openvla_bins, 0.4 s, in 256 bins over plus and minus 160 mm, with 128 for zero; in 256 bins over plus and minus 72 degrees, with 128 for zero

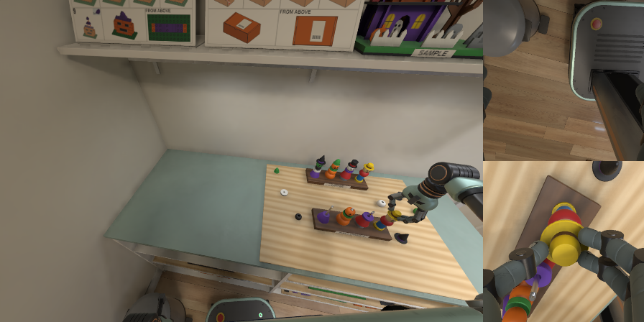R 622 206 642, 0 71 71, 37 66 -66, 25, tips 0 -22 145, 12 21 146, -12 20 146. L -253 583 560, 0 70 71, 100 -3 3, 126, tips 0 75 145, 12 -74 147, -12 -74 147. Base. Camera 1569, 0 -70 -71

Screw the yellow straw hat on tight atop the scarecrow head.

127 129 128 129 67 66 59 128 128 128 128 128 128 128 129 128 128 128 128 128 128 128 255 128 128 128 128 128 128 128 128 128 128 128 128
